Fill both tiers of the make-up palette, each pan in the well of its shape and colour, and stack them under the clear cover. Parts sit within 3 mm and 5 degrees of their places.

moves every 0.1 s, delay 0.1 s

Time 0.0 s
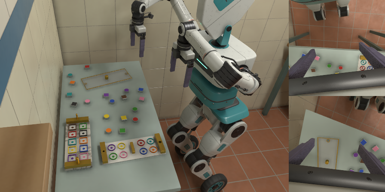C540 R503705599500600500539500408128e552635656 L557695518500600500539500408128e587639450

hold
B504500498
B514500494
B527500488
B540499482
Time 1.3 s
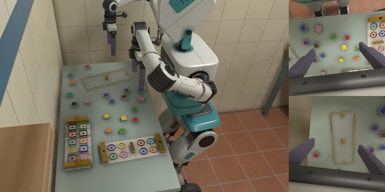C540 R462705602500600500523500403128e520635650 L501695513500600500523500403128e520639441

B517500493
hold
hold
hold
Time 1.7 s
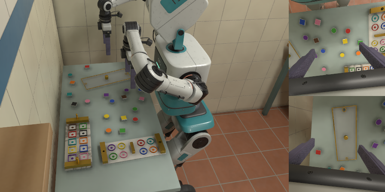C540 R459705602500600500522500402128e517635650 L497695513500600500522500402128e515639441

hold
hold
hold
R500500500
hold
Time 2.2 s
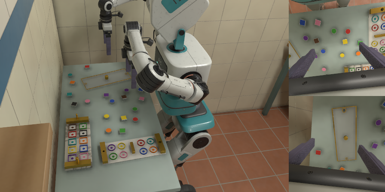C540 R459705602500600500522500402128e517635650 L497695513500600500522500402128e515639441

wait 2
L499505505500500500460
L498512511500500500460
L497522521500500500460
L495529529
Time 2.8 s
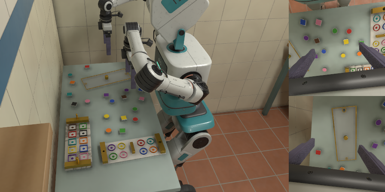C540 R459705602500600500522500402128e517635650 L496698516500600500522500402120e512640445

L494534533500500500460
L494536534500499500460e482508530
L494536535501499500474e483509531
L494535535
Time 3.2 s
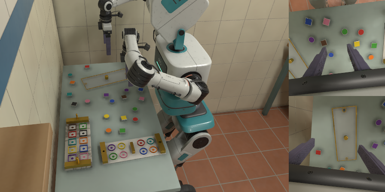C540 R459705602500600500522500402128e517634650 L494713530501600499523499403044e504644458

L494536535
L494536535
L494535534
L494534532
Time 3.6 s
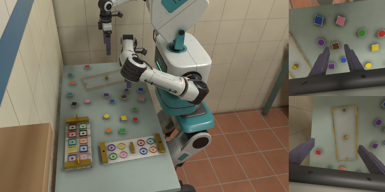C540 R459705602500600500522500402128e517634650 L492729546501600500523499403044e498652474

L494530528
L496524522
L497516514
L499510507
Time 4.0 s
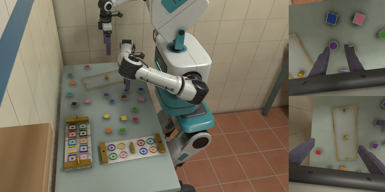C540 R459705602500600500522500402128e517634650 L490741557501600500523499403044e496658484

L499505503
hold
hold
hold
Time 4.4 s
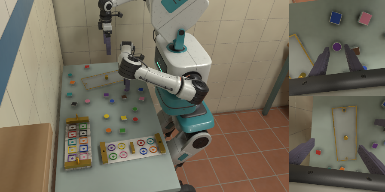C540 R459705602500600500522500402128e517634650 L490743558500600500523500403044e496659485

L500508500500499501500
L500517500
L500517500
L499512500e500502503
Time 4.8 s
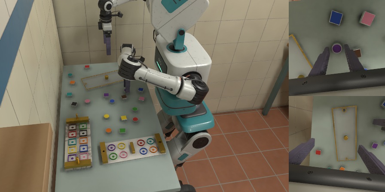C540 R459705602500600500522500402128e517634650 L490749558499600500523500403044e495661486

L500507500
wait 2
L500499500500500500480
L500500500
hold
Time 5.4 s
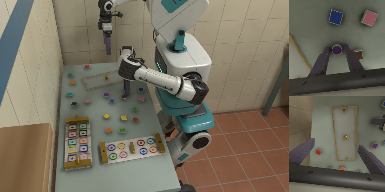C540 R459705602500600500522500402128e517635650 L490750558499600500524500403044e495661486

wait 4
L500500500500500500492
hold
hold
L500493500
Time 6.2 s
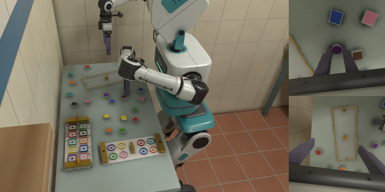C540 R459705602500600500522500402128e517635650 L490750558499600500524500403029e495661486

L500485496
L498479483
L497478469
L496483457
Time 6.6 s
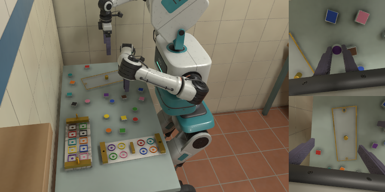C540 R459705602500600500522500402128e517635650 L489742551499600500524501403029e496657478

L495491451
L495497449
L495499449
L495500449e514499456
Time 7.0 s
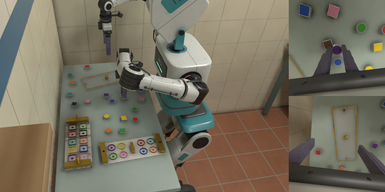C540 R459705602500600500522500402128e517635650 L486740529499600501524501403029e499655457

L495501448e517500457
L495501448e520501458
L495502448e522503461
L494502449
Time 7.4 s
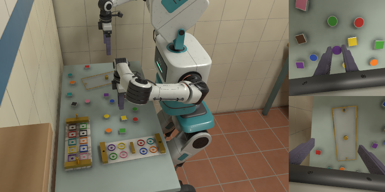C540 R459705602500600500522500402128e517635650 L483740507499600501524501403029e508656437

L495502449
L495503449
L495503449
L494503449e529506473
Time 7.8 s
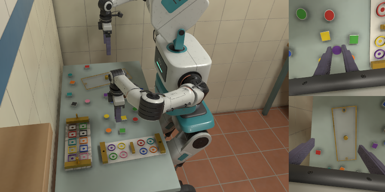C540 R459705602500600500522500402128e517635650 L480741484500600501523501403029e520660421

L495503449e529506476
L495503450e528508479
L495504451e526508482
L495503458
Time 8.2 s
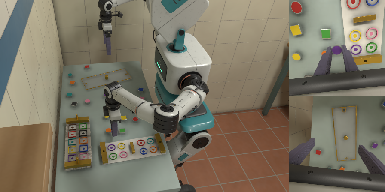C540 R459705602500600500522500402128e517635650 L478743462500600501523501403029e532664411

L497503466
L498503478
L498503487
L499502494
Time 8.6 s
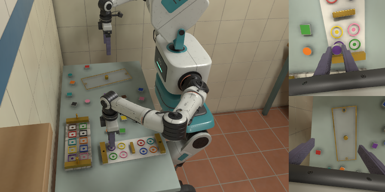C540 R459705602500600500522500402128e517634650 L476744451500600500523500403029e537666408

hold
hold
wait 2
L500504500
L500507500
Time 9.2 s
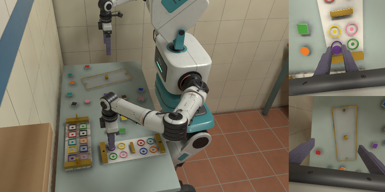C540 R459705602500600500522500402128e517634650 L476745451499600500524500403029e537666408

L500509500
L500508500
L500507500
L500505500
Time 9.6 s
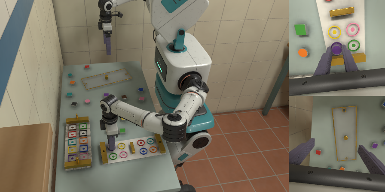C540 R459705602500600500522500402128e517634650 L476749451500600500524500403029e536668407

L500503500
hold
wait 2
L500500500500500500510
L500500500500500500509
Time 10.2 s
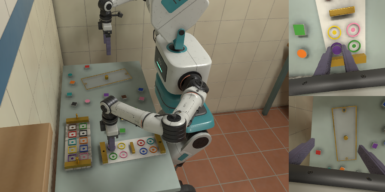C540 R459705602500600500522500402128e517634650 L476749451499600500524500403029e536668407

hold
hold
hold
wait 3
L500493501
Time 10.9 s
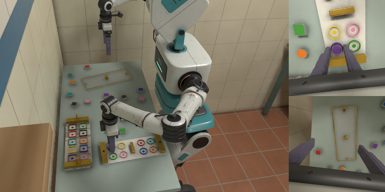C540 R459705602500600500522500402128e517634650 L476749451499600500524500403038e536668407

L499485504
L496480518
L492481533500500500506e478486515
L490488543e470485521
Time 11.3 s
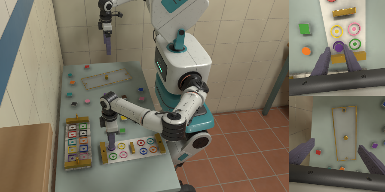C540 R459705602500600500522500402128e517634650 L475743456499600500524500403038e532664411

L488495548
L488499551
L489501551
L488502550
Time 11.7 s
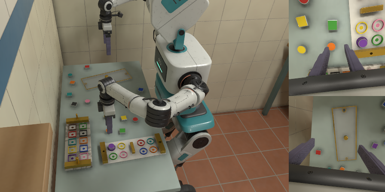C540 R459705602500600500522500402128e517634650 L471741478500600500524500403044e517661423

L489503548e470496535
L490503541
L492503533
L495503522501501500500
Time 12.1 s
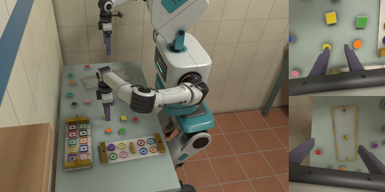C540 R459705602500600500522500402128e517635650 L467742497500600500524500403044e506660437

L497503512
L499503505
hold
hold
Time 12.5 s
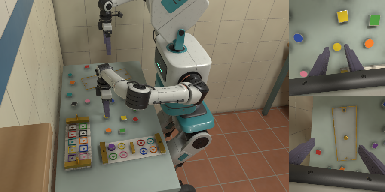C540 R459705602500600500522500402128e517635650 L466743502500600500523500403044e504661439

hold
L499508499
L499517498499499500500
L500517499
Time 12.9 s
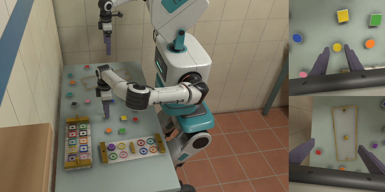C540 R459705602500600500522500402128e517635650 L465747502500600500523500403044e504663440

L500512500
L500507500
hold
hold
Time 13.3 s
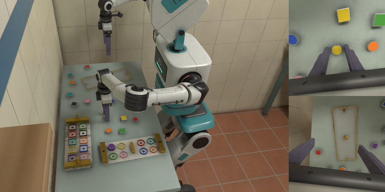C540 R459705602500600500522500402128e517635650 L465750502500600499524499403044e503664440

L500500500500500500480
hold
hold
hold
hold
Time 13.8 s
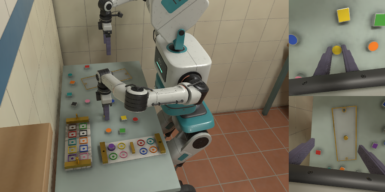C540 R459705602500600500522500402128e517635650 L465750502500600499524499403029e503664440

hold
L500500500500500500492
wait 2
L500493499
L502487495
L510485481
L517487466e525490469
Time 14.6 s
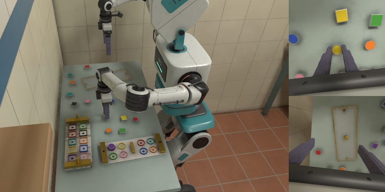C540 R458705602500600500522500402128e517635650 L467746498500600499524499403029e506662436

L521491457e531493464
L523496455e534497464
L523498455
L523499454
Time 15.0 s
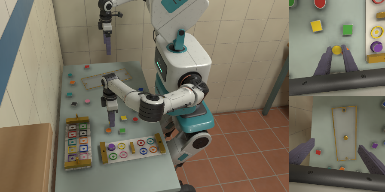C540 R459705602500600500522500402128e517635650 L476743479499600500524500403029e521661420

L523500454
L522501457
L519501463
L515501470
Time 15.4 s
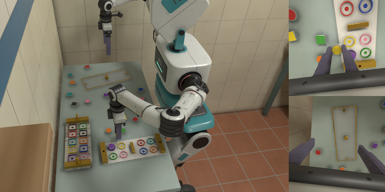C540 R459705602500600500522500402128e517635650 L485743460500600500524500403029e538665407

L510502480
L506503489
L502502495e504498499
hold
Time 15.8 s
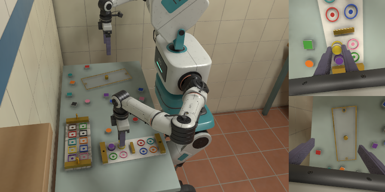C540 R459705602500600500522500402128e517635650 L488744454500600500524500403029e544666405

hold
hold
L500504500
L500508500
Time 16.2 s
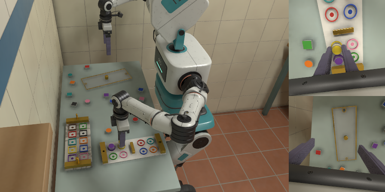C540 R459705602500600500522500402128e517635650 L488745454500600499524499403029e544666405

L500509500
L500508500
L500507500
L500506500
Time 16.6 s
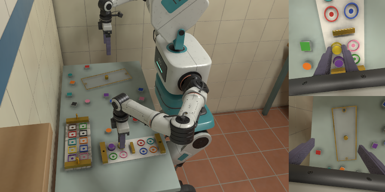C540 R459705602500600500522500402128e517635650 L488749454500600499524499403029e543667405

hold
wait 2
L500500500500500500510
hold
hold
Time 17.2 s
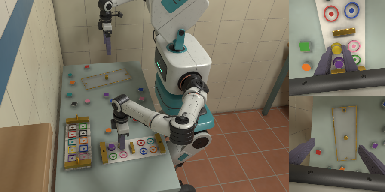C540 R459705602500600500522500402128e517635650 L488749454500600499524499403029e543668405

hold
hold
hold
L500492501
L501483505500500499500
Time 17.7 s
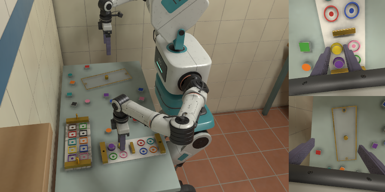C540 R459705602500600500522500402128e517635650 L488748454500600499524499403039e543667405

L507480521501500497500
L512481538501500496505
L516489548501500495500e472485516
L517496552502500494500e468485520
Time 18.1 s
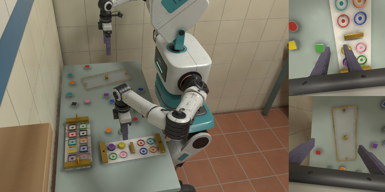C540 R459705602500600500522500402128e517635650 L493741468505600500524499403039e535662409

L518500554503500494500e466489523
L517502553503500494500e465493525
L516503547502500495500
L513503538502500496500
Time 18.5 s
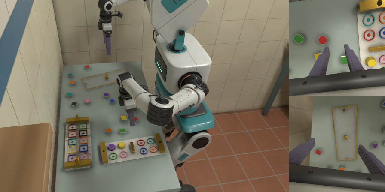C540 R458705602500600500522500402128e517634650 L501741490514599502524499403044e521658421

L508503526502500497500
L504504515502500498500
L502503507
hold
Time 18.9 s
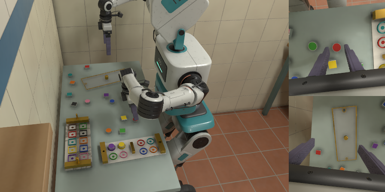C540 R459705602500600500522500402128e517634650 L504743498517598504523500403044e515659426

hold
hold
L500509499
L500517499
L500517499
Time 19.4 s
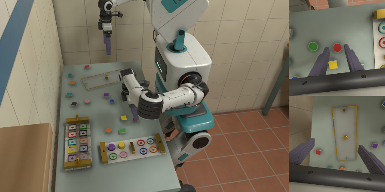C540 R459705602500600500522500402128e517635650 L504745497517598504523500403044e515661425

L500513500
L500507500
L500502500e499497503
hold
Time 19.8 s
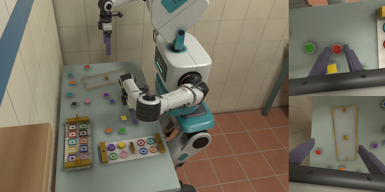C540 R459705602500600500522500402128e517634650 L504750497517598504523500403044e514662426

L500500500500500500480
hold
L500501500
hold
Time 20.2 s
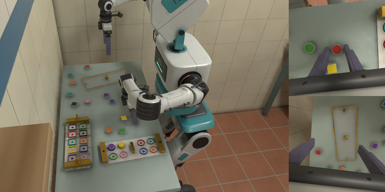C540 R459705602500600500522500402128e517634650 L504750497517598504523500403031e514662426

hold
hold
L500500500500500501492
hold
L500500500500500500500
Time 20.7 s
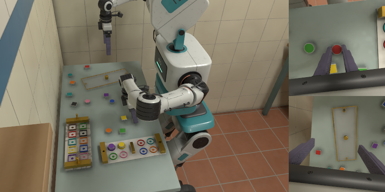C540 R459705602500600500522500402128e517634650 L504750497516599504523500403029e514661426

hold
hold
L500494499
L501487496
